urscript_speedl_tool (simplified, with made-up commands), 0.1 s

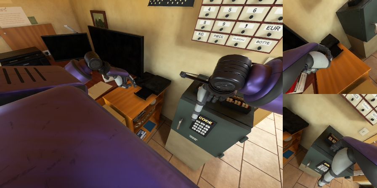R 346 466 414, 0 100 0, 65 0 76, 168, tips 26 -18 216, 37 182 218, 7 183 219, -22 184 213, -49 181 180. L -159 558 682, 0 100 1, -73 1 -69, 0, tips 58 -137 165, 50 -192 213, 10 -70 112, -17 -66 103, -38 -65 96. Camera 1456, -1 66 75, 100 1 0

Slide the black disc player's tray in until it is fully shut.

right: speedl(in_tool([0.000, 0.000, 0.000, 0.00, 0.00, 0.00]), a=5)
right: rq_move(0)
right: set_thumb([0.000, 0.000, 0.000])
right: set_index([0.000, 0.000, 0.000])
right: set_middle([0.000, 0.000, 0.000])
right: set_ring([0.000, 0.000, 0.000])
right: set_little([0.000, 0.000, 0.000])
left: speedl(in_tool([-0.008, 0.044, 0.168, 0.01, 0.03, 0.47]), a=5)
left: rq_move(255)
left: set_thumb([0.000, 0.000, 0.000])
left: set_index([0.000, 0.000, 0.000])
left: set_middle([0.000, 0.000, 0.000])
left: set_ring([0.000, 0.000, 0.000])
left: set_little([0.000, 0.000, 0.000])
